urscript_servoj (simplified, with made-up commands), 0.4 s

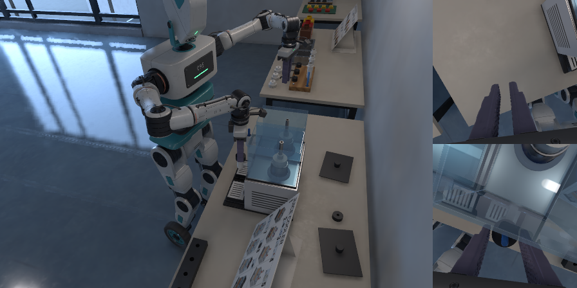R joints 100 39 -99 107 97 -85 37, 435 -155 977, -1 0 -100, 49 -87 0, 47. L joints 114 60 -95 106 106 -102 -133, 420 300 1099, 0 0 -100, 0 -100 0, 16. Torso joints 397. Base. Camera 922 -961 1809, -47 62 -63, 83 56 -6
right: servoj([1.7367, 0.6825, -1.7295, 1.8604, 1.6848, -1.4866, 0.6515])
right: rq_move(161)
left: servoj([1.9888, 1.0525, -1.6526, 1.8474, 1.8553, -1.7830, -2.3257])
left: rq_move(223)
set_torso([0.397])
set_base([0.000, 0.000, 0.0000])

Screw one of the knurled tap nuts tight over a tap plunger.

right: servoj([1.7184, 0.6812, -1.7077, 1.8613, 1.6709, -1.5041, -0.1975])
set_base([0.000, 0.000, 0.0001])
